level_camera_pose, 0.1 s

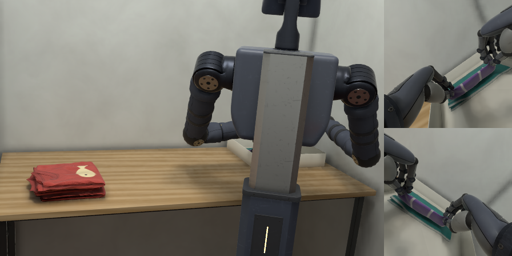R 475 526 2001, -30 88 38, -38 -47 79, 0, tips 15 41 123, 21 56 125, 4 56 125, -12 52 122, -28 54 109. L 340 526 1957, 2 88 48, 15 47 -87, 0, tips 15 -38 125, 23 -52 126, 4 -53 127, -13 -47 122, -27 -49 110. Base. Camera 610, 2 24 97, 100 -7 0
R619632750470588538462453579000t500500500i500500500m500500500r500500500l500500500 L585632739502588548515547413000t500500500i500500500m500500500r500500500l500500500 B500500500

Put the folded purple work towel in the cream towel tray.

R619633748470588536461454580000t500502499i500497499m500501500 L586633737503588547515546412000t501481493i498512496m500507497
